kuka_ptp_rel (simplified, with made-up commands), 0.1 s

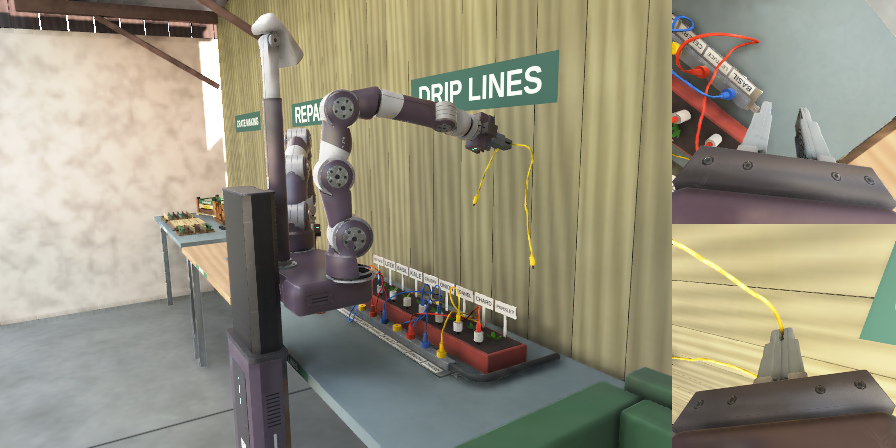R joints 16 -13 8 108 59 16 14, 515 -266 601, 94 -3 -35, 35 20 92, 4. L joints 59 19 26 107 0 41 -29, 216 447 188, -11 -18 -98, -50 86 -10, 32. Torso joints 785. Base. Camera -540 -1300 636, 44 88 -17, 89 -46 -4

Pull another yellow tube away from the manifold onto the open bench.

R: GRIP(0.1)
